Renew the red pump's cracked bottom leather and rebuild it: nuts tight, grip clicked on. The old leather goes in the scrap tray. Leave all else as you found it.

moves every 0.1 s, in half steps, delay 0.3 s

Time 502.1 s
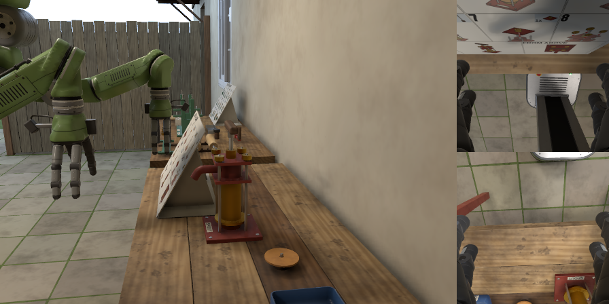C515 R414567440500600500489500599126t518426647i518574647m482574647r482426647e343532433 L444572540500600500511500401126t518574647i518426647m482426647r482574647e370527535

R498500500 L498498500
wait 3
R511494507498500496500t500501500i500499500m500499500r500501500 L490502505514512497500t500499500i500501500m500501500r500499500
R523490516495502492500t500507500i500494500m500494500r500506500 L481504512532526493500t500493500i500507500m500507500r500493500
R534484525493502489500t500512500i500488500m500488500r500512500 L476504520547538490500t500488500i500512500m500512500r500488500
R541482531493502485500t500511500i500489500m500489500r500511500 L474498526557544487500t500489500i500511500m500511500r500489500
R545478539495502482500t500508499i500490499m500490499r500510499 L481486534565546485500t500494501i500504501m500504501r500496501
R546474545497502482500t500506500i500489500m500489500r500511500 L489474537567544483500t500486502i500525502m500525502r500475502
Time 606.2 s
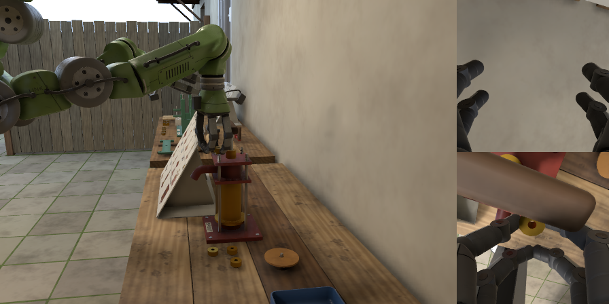C515 R488558475500600500546500411019t519482646i518517646m482505642r482495642e425514434 L474526542581541543453500588102t518559646i518441646m482441646r482559646e355536503

R498498434500532500500
R504502412500522500500e489518463
R509512400e492524461 Le498496500
R506540408
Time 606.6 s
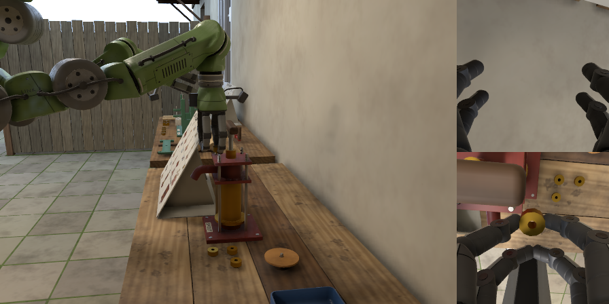C515 R487556466500600501518501402019t519482646i518517646m482505642r482495642e422515429 L474526543581541543453500588102t518559646i518441646m482441646r482559646e355536503

R503568428
R494594451
R493602471498500500500
R490608481
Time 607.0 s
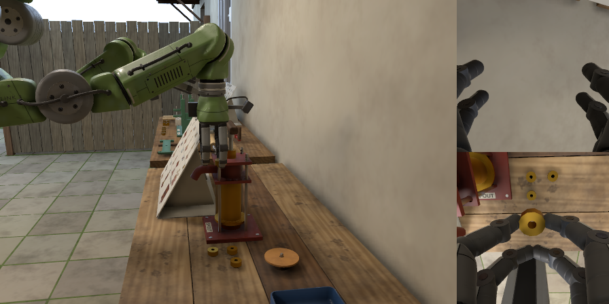C515 R489562449500600501514501401019t519482646i518517646m482505642r482495642e420519423 L474526542581541543453500588102t518559646i518441646m482441646r482559646e355535503

R490608481
R490606479
R490604479
R490598481
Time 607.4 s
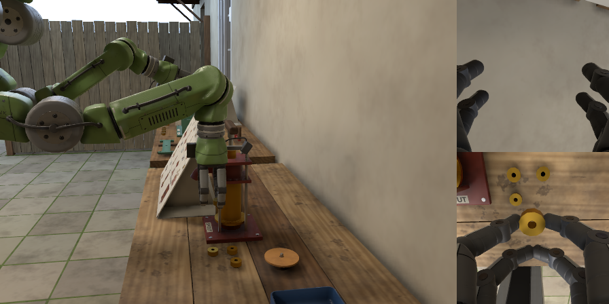C515 R488583443499600500514500401018t519482646i518517646m482505642r482495642e416532419 L474526542581541543453500588102t518559646i518441646m482441646r482559646e355535503

R491588485
R493568489
R497548494
R498536498
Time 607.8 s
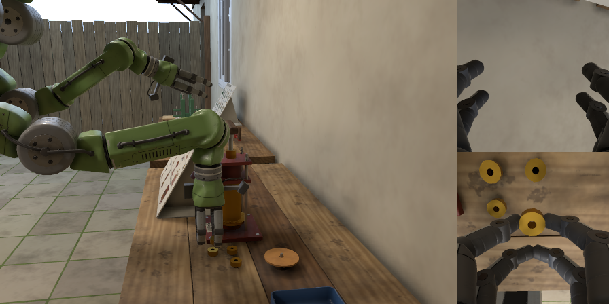C515 R486605439499600500514500401018t519482646i518517646m482505642r482495642e413542417 L474526542581541543453500588102t518559646i518441646m482441646r482559646e355535503

R498532500
R498518500
hold
hold
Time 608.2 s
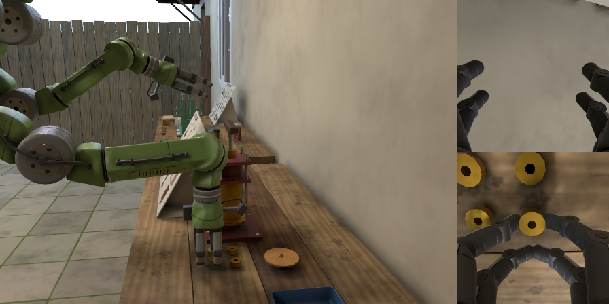C515 R485616438499600500514500401018t519482646i518517646m482505642r482495642e412546417 L474526542581541543453500588102t518559646i518441646m482441646r482559646e355535503

R498500500500502500500t500517493i500476489m500485492r500515492e500498500 L498502476500504498500e494514499
R498500500500504500500t500506498i500491497m500495498r500505498 L499508450503510494500
Rt500499500i500501500m500501500r500499500 L499512426503514490500
Rt500499500i500501500m500501500r500499500 L498514411505516488500
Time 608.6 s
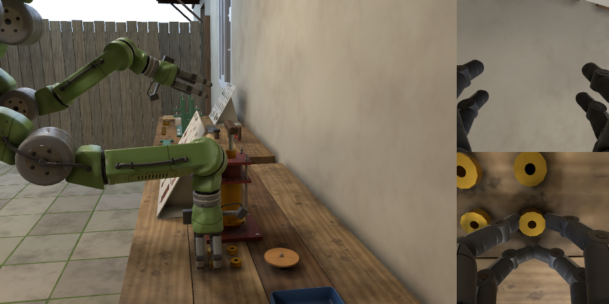C515 R485617438500600500514500401019t519482646i518517646m482505642r482495642e412547417 L474526542581541543453500588102t518559646i518441646m482441646r482559646e355535503

Rt500498500i500501500m500501500r500499500 L499516401505518488500
R498496500t500498500i500502500m500502500r500498500 L499518400505520488500
R498474500t500494500i500505500m500508501r500492501 L499520400503520488500
R500448500500498500500t500489500i500511500m500518502r500482502 L501522402503520488500
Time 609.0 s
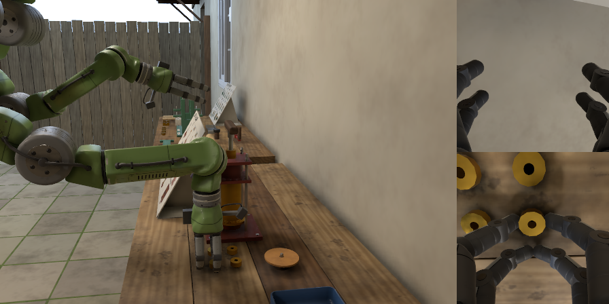C515 R485617438500600500512500401023t518480646i518519646m482507643r482493643e412546417 L474529523588533534463500593102t518559646i518441646m482441646r482559646e348540504

R506422503t500485500i500516500m500524503r500476503 L505530406503518486500
R512406505500498500500t500483500i500518500m500525502r500475502 L508542410503516486500
R523400510t500482500i500519500m500523501r500477501 L512550419503514486500
R533402515t500484500i500516500m500520500r500480500 L513552429501512488500
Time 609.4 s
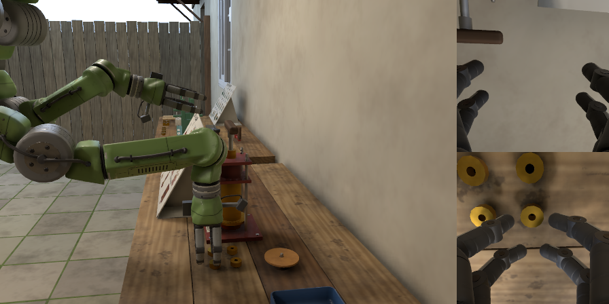C515 R485610438500600500513500401039t518471646i518527646m482519645r482481644e411545416 L475533505594526524475500597102t518559646i518441646m482441646r482559646e346542507

R538402520t500492500m500513500r500487500 L511544445501510490500
R538400520 L508530461501508492500
R538400520 L502514478
R538400520
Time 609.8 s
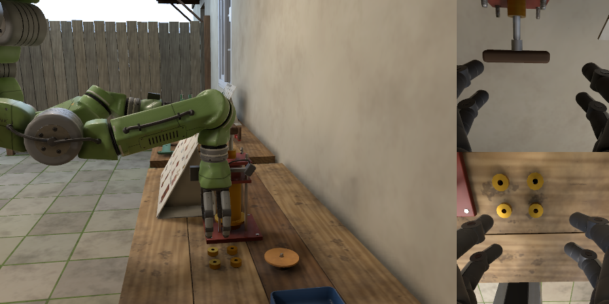C515 R492587441500600500514500401084t518449646i518549647m482548646r482452646e419535419 L478544487597516516484500599102t518559646i518441646m482441646r482559646e348549509

R538402520
R538402520
R538402520
R538404520
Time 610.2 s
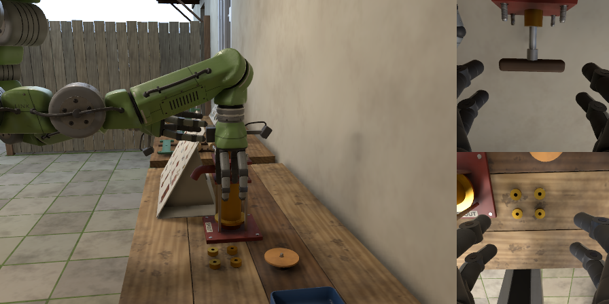C515 R500570445500600500514500401085t518449646i518551646m482550646r482450646e426526422 L478546485598514514486500599102t518559646i518441646m482441646r482559646e349550509

R537408517
R533414515
R525430512
R517450510
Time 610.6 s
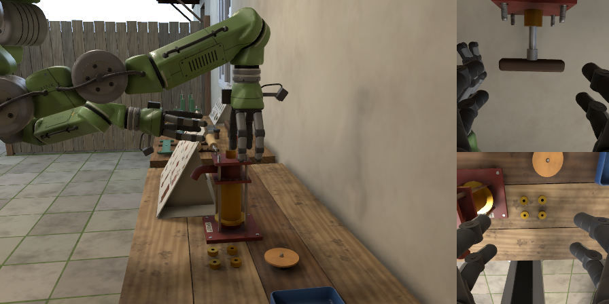C515 R509547449500600500514500401085t518449646i518551646m482550646r482450646e439506426 L478546485598514514486501599102t518559646i518441646m482441646r482559646e348550509

R508474505
R500490500
hold
hold
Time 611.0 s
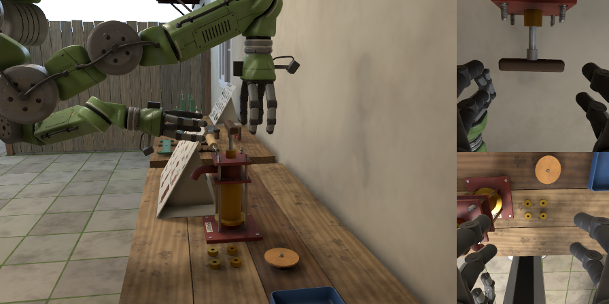C515 R514537451500600500514500401085t518449646i518551646m482550646r482450646e444497428 L478546485598514514486501599102t518559646i518441646m482441646r482559646e348550509

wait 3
R498500502 L498500502
hold
hold
L498498500
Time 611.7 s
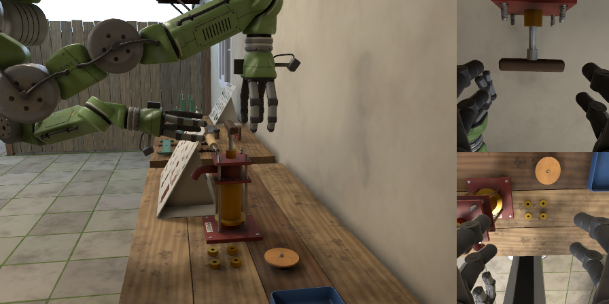C515 R513537451500600500514500401085t518449646i518551646m482550646r482450646e443497428 L478546485598514514486500599102t518559646i518441646m482441646r482559646e348550509

hold
R496502500 L498502500
R496514500 L498514500e504530498
R498530500 L498530500e504546498
R498544498e502542500 L498544500e502554498
R498552498e502550500 L498552500e502554498
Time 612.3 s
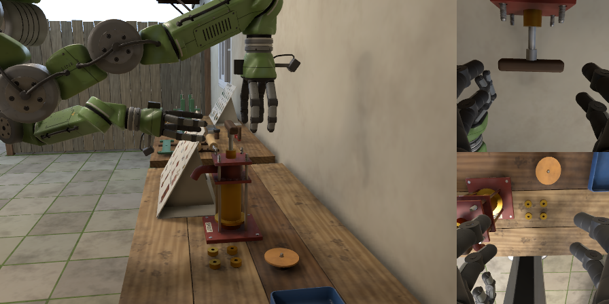C515 R513537452500600500514500401085t518449646i518551646m482550646r482450646e443497428 L478546485598514514486501599102t518559646i518441646m482441646r482559646e348550509

R498560500e500558500 L498562500e500556500
R498560500e502558500 L498560498e500554500
R496550500e502552500 L498550498e500550500
R496546500e502550500 L498546500e500548500
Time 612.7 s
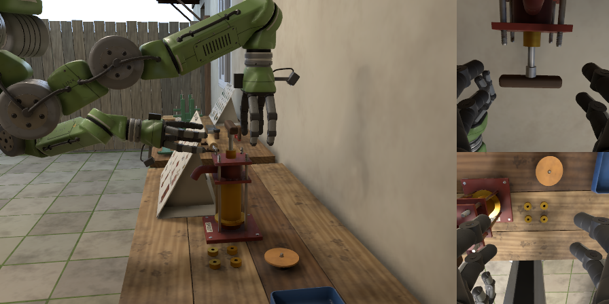C515 R513546451500600500514500401085t518449646i518551646m482550646r482450646e443506428 L479555485598514514486500599102t518559646i518441646m482441646r482559646e348560509

R498538500e502542500 L498540500e502546498
R498528500e504532500 L498528500e502540498
L498510500
hold
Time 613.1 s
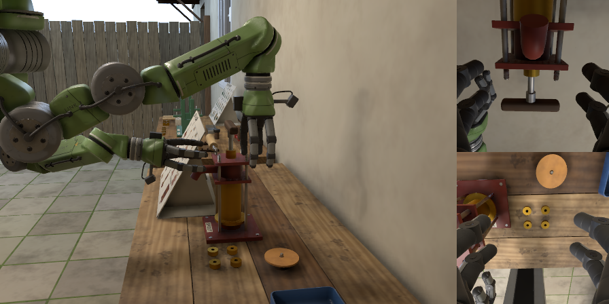C515 R513557451500600500514500401085t518449646i518551646m482550646r482450646e443517428 L479567485598514514486501599102t518559646i518441646m482441646r482559646e348571509

R496498500
hold
hold
L498524500502500496500
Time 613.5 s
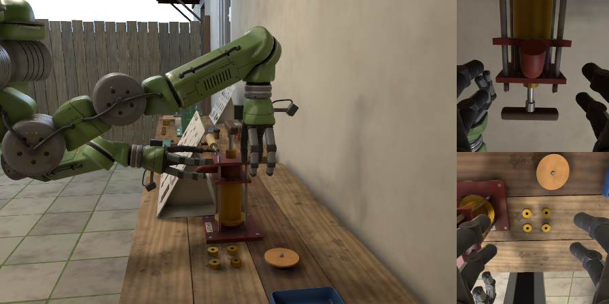C515 R514561451500600500514500401085t518449646i518551646m482550646r482450646e443521428 L479570485598514514486501599102t518559646i518441646m482441646r482559646e349576509

L500550500503500490500
L500576498503500486500
L504586498501500484500
L522578502501502486500
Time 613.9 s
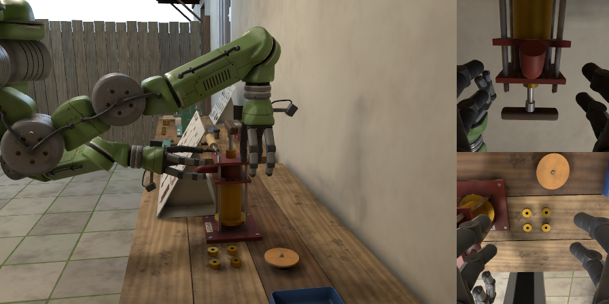C515 R513561451500600500514500401085t518449646i518551646m482550646r482450646e443521428 L479572485598513514486500599102t518559646i518441646m482441646r482559646e348576509

L542558506501502488500
L548530506
L540510506
L522498502
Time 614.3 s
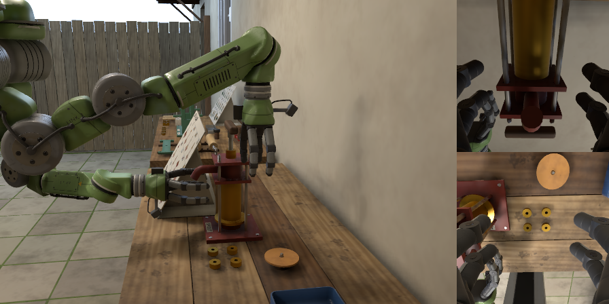C515 R513561452500600500514500401085t518449646i518551646m482550646r482450646e443521428 L481588485599503514486500599102t518559646i518441646m482441646r482559646e349582509

L506498501
hold
hold
L510500501
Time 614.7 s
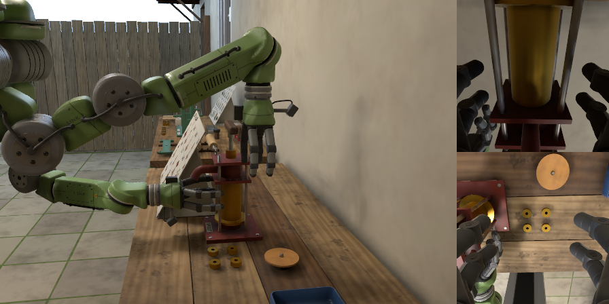C515 R514561451500600500514500401085t518449646i518551646m482550646r482450646e443521428 L489592486599500514486500599102t518559646i518441646m482441646r482559646e355584505

L522500502
L530498505
L528498505
L526498502
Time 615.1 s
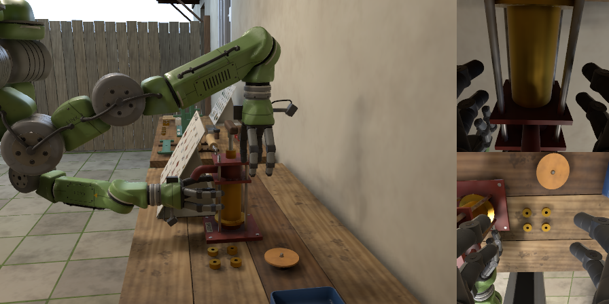C515 R513561451500600500514500401085t518449646i518551646m482550646r482450646e443521428 L490592486599500514486500599102t518559646i518441646m482441646r482559646e356584505

L522498502
hold
L502500502
hold
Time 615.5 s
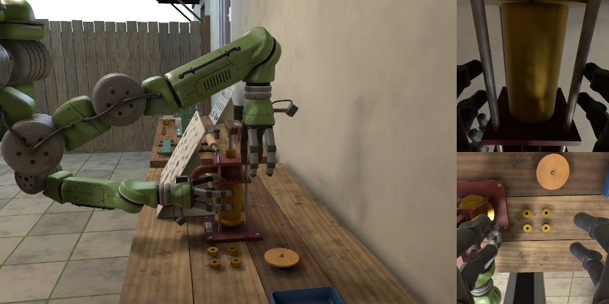C515 R513561451500600500514500401085t518449646i518551646m482550646r482450646e443521428 L496592487599500514486500599102t518559646i518441646m482441646r482559646e361585503

hold
Lt500494500i500503500m500503500r500497500
Lt500492500i500505500m500505500r500495500
Lt500494500i500505500m500505500r500495500
Lt500499500i500506500m500506500r500494500
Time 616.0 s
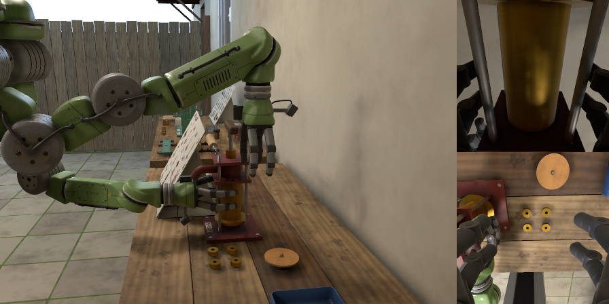C515 R513561451500600500514500401085t518449646i518551646m482550646r482450646e443521428 L498592487599500514486500599101t518559646i518441646m482441646r482559646e363584503

Li500506500m500506500r500494500
Lt500499500i500506500m500506500r500494500
Lt500498500i500506500m500506500r500494500
Lt500497500i500506500m500506500r500494500
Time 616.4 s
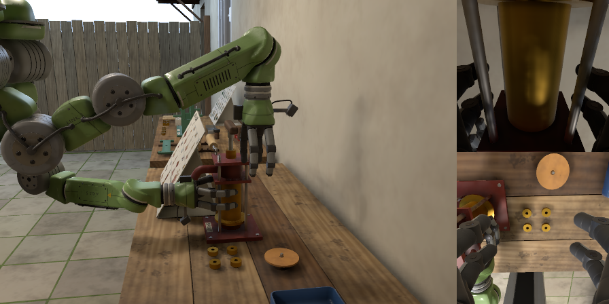C515 R513561451500600500514500401085t518449646i518551646m482550646r482450646e443521428 L498592487599500514486500599088t518552647i518449646m482449646r482551646e363584503

Lt500496500i500505500m500505500r500495500
Lt500496500i500505500m500505500r500495500
Lt500496500i500505500m500505500r500495500
Lt500496500i500505500m500505500r500495500
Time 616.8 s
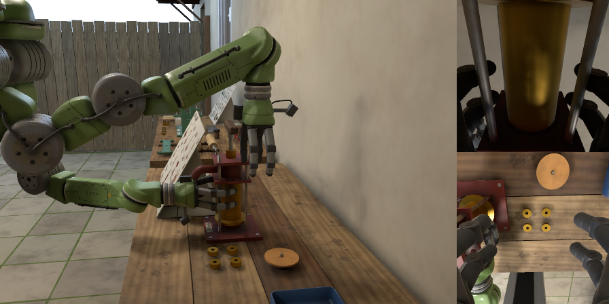C515 R513561451500600500514500401085t518449646i518551646m482550646r482450646e443521428 L498592487599500514486500599079t518550646i518455646m482455646r482545646e363584503

Lt500496500i500505500m500505500r500495500
Lt500495500i500505500m500505500r500495500
Lt500495500i500505500m500505500r500495500
Lt500495500i500505500m500505500r500495500
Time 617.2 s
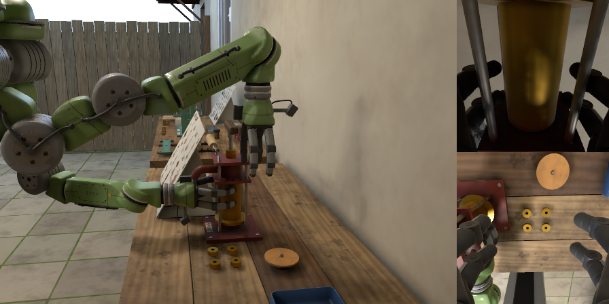C515 R513561451500600500514500401085t518449646i518551646m482550646r482450646e443521428 L498592487599500514486500599067t518544646i518461646m482461646r482539646e363584503

L498498500t500495500i500500501m500500501r500495500
Lt500495500i500499500m500499500r500500501
Lt500495500r500501500
Lt500495500
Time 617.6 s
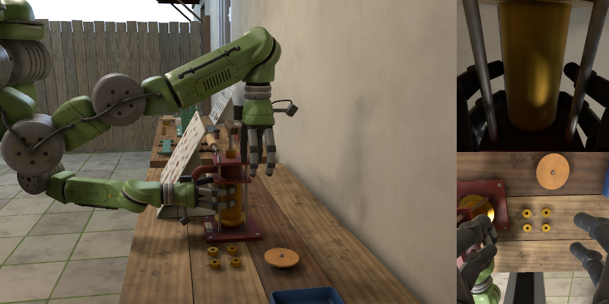C515 R513561451500600500514500401085t518449646i518551646m482550646r482450646e443521428 L498592487599500514486500599058t518538646i518464647m482464647r482535647e363584502

Lt500493499i500511498m500511498r500488498
Lt500478494i500534490m500534490r500466490
Lt500464485i500551476m500551476r500450476
Lt500460482i500555471m500555471r500446470
Li500554472m500554472r500447471
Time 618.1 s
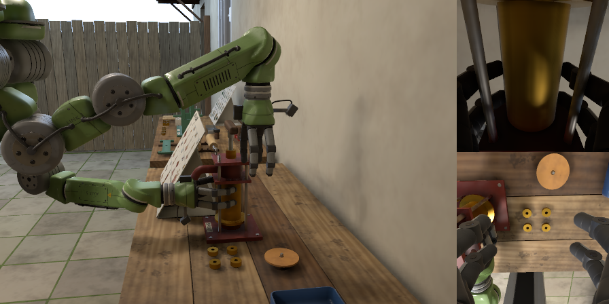C515 R513561452500600500514500401085t518449646i518551646m482550646r482450646e443521428 L498592487599500514486500599053t518534647i518464646m482464646r482534646e363584503

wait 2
L496486498t500462483
L496472498
L496452498
L496432498
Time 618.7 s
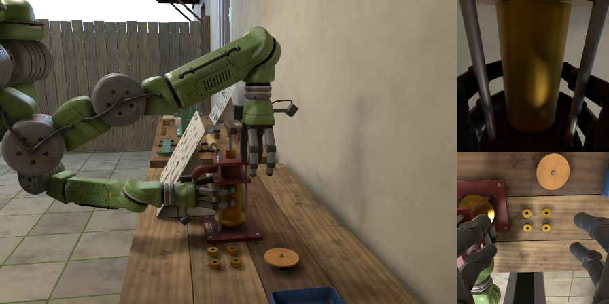C515 R513561452500600500514500401085t518449646i518551646m482550646r482450646e443521428 L499592487599500514486500599050t518532646i518466646m482466646r482532646e363584502

L496416498
L496418498
L496426498
L498426498
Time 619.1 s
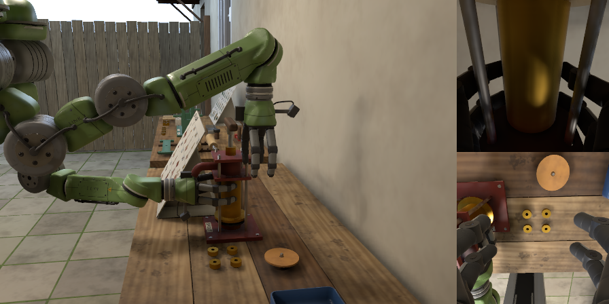C515 R514562452500600500514500401085t518449646i518551646m482550646r482450646e443521428 L499587488599502514486500599050t519532646i518466646m482466646r482532646e362583503

L498434498
L498428498
L496418498
L494410497
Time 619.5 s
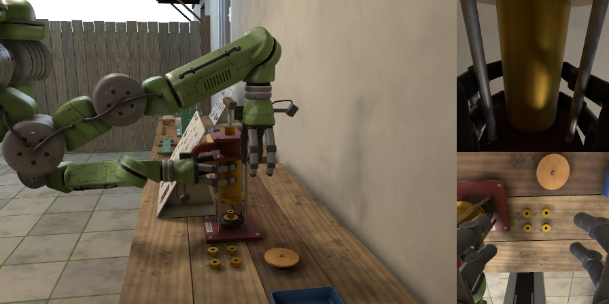C515 R514561452500600500514500401085t518449646i518551646m482550646r482450646e443521428 L499575487599501514486500599050t519532646i518466646m482466646r482532646e363580503

L496404500
L496404498
L496402498
L496400498
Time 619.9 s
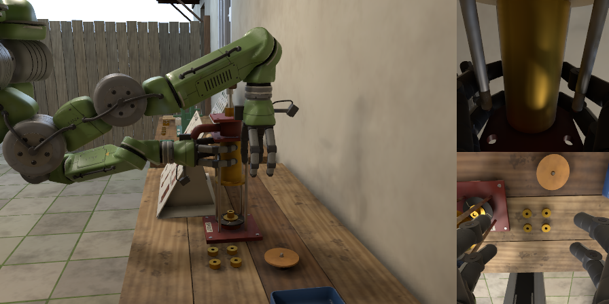C515 R514561452500600500514500401085t518449646i518551646m482550646r482450646e443521428 L499561487599501514486500599050t519532646i518466646m482466646r482532646e364576502

L496402502500498498500
L493406509
L489426531500494498500
L483450557500490500500
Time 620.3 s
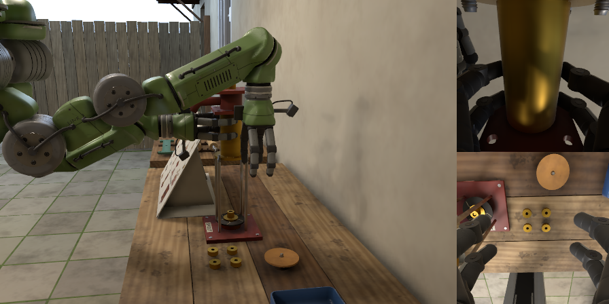C515 R514561452500600500514500401085t518449646i518551646m482550646r482450646e443521428 L499544487599501514486500599050t519532646i518466646m482466646r482532646e368571501

L479472574498486500500
R494496503 L479480580498486498500
R486494521 L479488580500486498500
R478494542 L479488578500486500500
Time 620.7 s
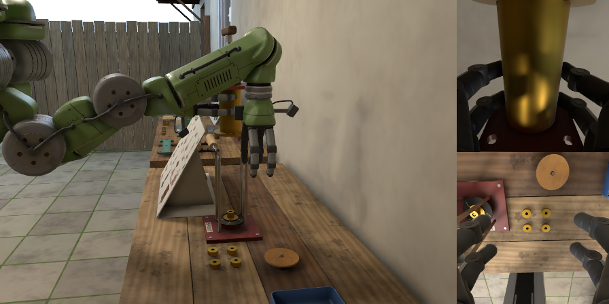C515 R514561451500600500514500401085t518449646i518551646m482550646r482450646e443521428 L498531493598501518482499598050t519532646i518466646m482466646r482532645e370567501

R470492564 L479488578500484500500
R465488577500498500500 L479486576500484498500
R460488587 L480488568500486500500
R460488589 L483490557498488500500
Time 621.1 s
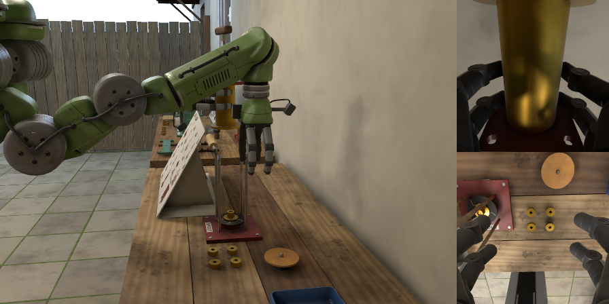C515 R512561456500600500514500401085t518449646i518551646m482550646r482450646e442521430 L494530511596501527473499596050t519532646i518466646m482466646r482532645e367567503

R460490583 L486488543500492500500
R465488573 L487490531500494500500
R471492558 L491488513
R478492538
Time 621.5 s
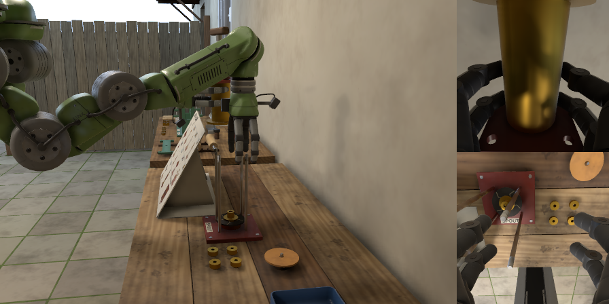C515 R505559474500600499514500401085t519450646i518551646m482550646r482450646e440520438 L491529526593500536464500593050t519532646i518466646m482466646r482532645e365567504

R486494517
L496490496
hold
hold
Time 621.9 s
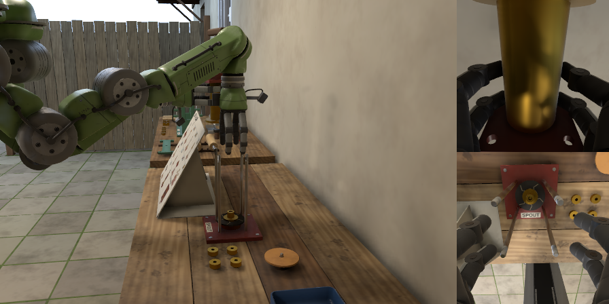C515 R500558488500600499514499401085t519449646i518551646m482550646r482450646e439519446 L490529531592500539461500592050t519532646i518466646m482466646r482532645e365567504

hold
hold
L493488493
R495496493 L493486491
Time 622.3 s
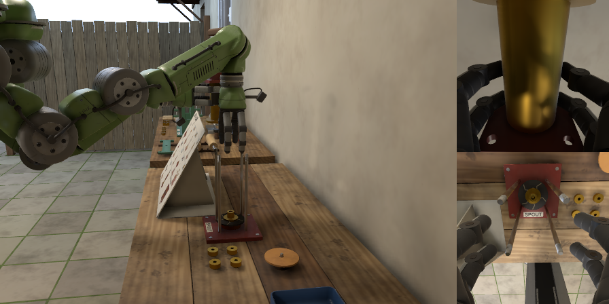C515 R500558488500600500514500401085t519449646i518551646m482550646r482450646e439519446 L490530531592500539461500592050t519532646i518466646m482466646r482532645e365567504

hold
R495496493
L494490495
R494496495
R494500495
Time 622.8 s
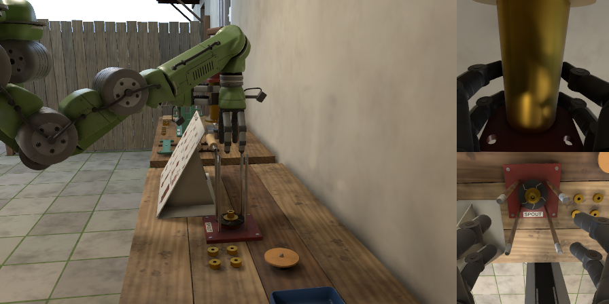C515 R499558487500600500514500401085t519449646i518551646m482550646r482450646e439519445 L490529530592500539461500592050t519532646i518466646m482466646r482532645e364567504

R494518495
R494540495
R494564495
R494584495
R494598495
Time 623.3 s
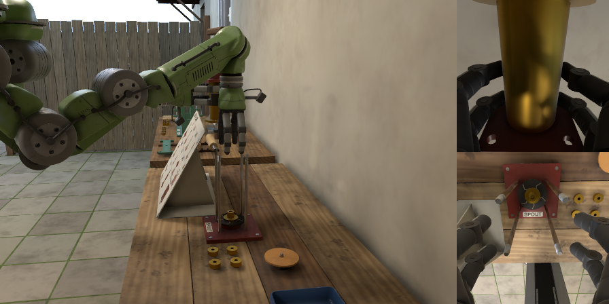C515 R499559487500600500514500401085t519449646i518551646m482550646r482450646e438520445 L490529530592500539461500592050t519532646i518466646m482466646r482532645e364567504

R496602498
R496604498
R496602496
R494592495
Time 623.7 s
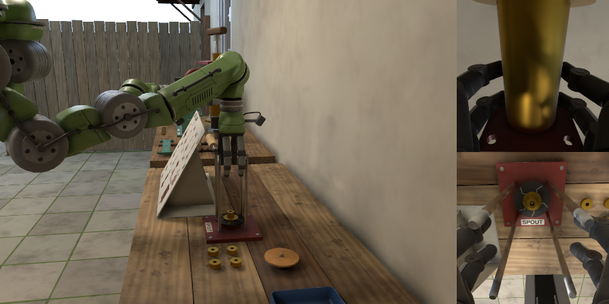C515 R499576487499600500514500401085t519449646i518551646m482550646r482450646e437533445 L490529530592500539461500592050t519532646i518466646m482466646r482532645e364567504

R496580496
R496560498
R496542498
R496532498
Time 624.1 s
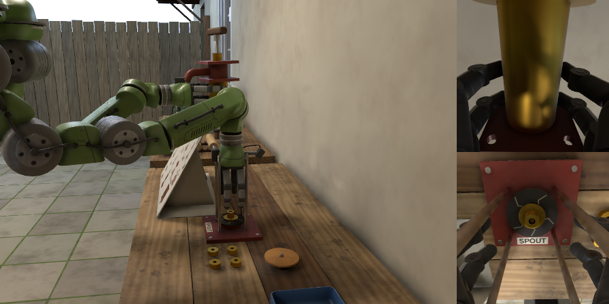C515 R499600487499600499514499401085t519449646i518551646m482550646r482450646e436549444 L490529530592500539461500592050t519532646i518466646m482466646r482532645e364567504

R496528496
R496514496
R496502496
R496496498
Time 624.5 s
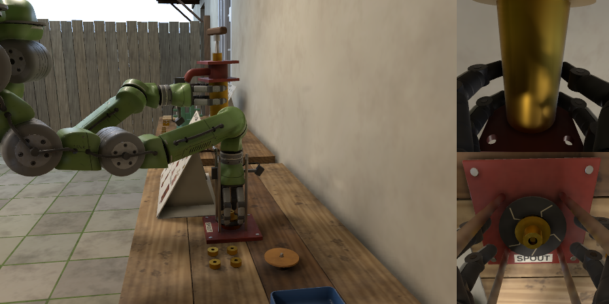C515 R499610487499600499514500401085t519449646i518551646m482550646r482450646e435552443 L490529530592500539461500592050t519532646i518466646m482466646r482532645e364567504

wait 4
R498496498
hold
hold
hold
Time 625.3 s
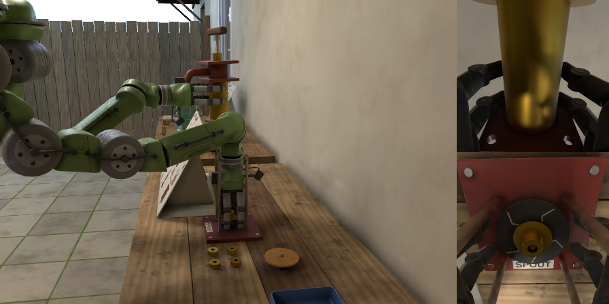C515 R499611487500600500514500401085t519449646i518551646m482550646r482450646e435553443 L490529530592500539461500592050t519532646i518466646m482466646r482532645e364567504

Rt500508500i500494500m500494500r500506500
Rt500514500i500488500m500488500r500512500
Rt500512500i500488500m500488500r500512500
Rt500499500i500497500m500497500r500504500
Rt500501500i500494500m500494500r500505500
